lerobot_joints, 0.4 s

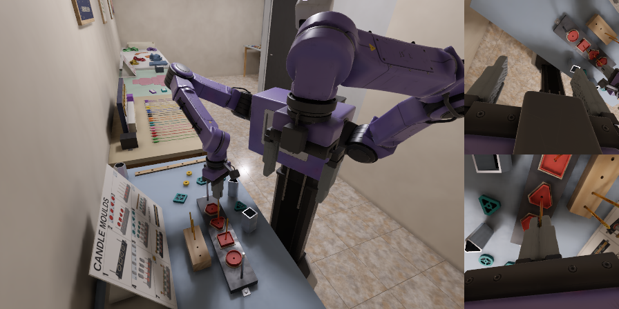R joints 123 36 58 124 86 77 -39, 387 -94 173, 0 3 -100, 100 7 0, 4. L joints 151 29 47 77 2 -123 74, 504 216 469, 0 0 -100, 0 -100 0, 94. Torso joints 768. Base. Camera 826 343 718, -65 -55 -52, -66 75 3
{"right_j1.pos": 123.0, "right_j2.pos": 35.8, "right_j3.pos": 57.7, "right_j4.pos": 123.8, "right_j5.pos": 85.6, "right_j6.pos": 77.0, "right_j7.pos": -38.9, "right_grip.pos": 4, "left_j1.pos": 151.3, "left_j2.pos": 29.2, "left_j3.pos": 46.8, "left_j4.pos": 77.2, "left_j5.pos": 1.7, "left_j6.pos": -122.5, "left_j7.pos": 73.5, "left_grip.pos": 100, "t1.pos": 767.7, "forward.pos": 0.0, "left.pos": 0.0, "turn_left.pos": 0.0}

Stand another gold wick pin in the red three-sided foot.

{"right_j1.pos": 120.6, "right_j2.pos": 34.8, "right_j3.pos": 56.1, "right_j4.pos": 123.5, "right_j5.pos": 83.3, "right_j6.pos": 74.4, "right_j7.pos": -36.7, "right_grip.pos": 0, "left_j1.pos": 151.2, "left_j2.pos": 29.2, "left_j3.pos": 46.8, "left_j4.pos": 77.1, "left_j5.pos": 1.7, "left_j6.pos": -122.5, "left_j7.pos": 73.5, "left_grip.pos": 100, "t1.pos": 767.7, "forward.pos": 0.0, "left.pos": 0.0, "turn_left.pos": 0.0}
